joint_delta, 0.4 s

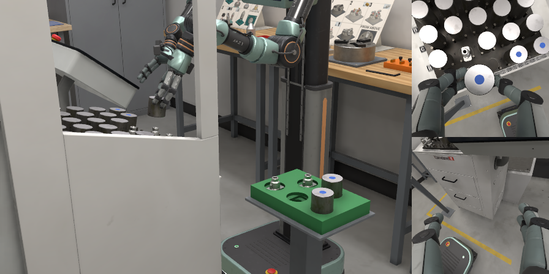R joints -48 64 112 135 -10 3, 373 -327 91, 65 49 -57, 53 -84 -12, 126, tips 0 -75 146, 12 74 147, -12 74 147. L joints 27 6 90 12 -84 70, 666 245 188, 54 -12 -83, -34 -94 -9, 42, tips 0 29 145, 12 -30 147, -12 -30 147. Torso joints 893. Base. Camera 1349 1575 620, -50 -79 -35, -84 54 -3

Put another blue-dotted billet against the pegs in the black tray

R498501501512501488500 L534442379475590427485t500471489i500523493m500524492 B500500500
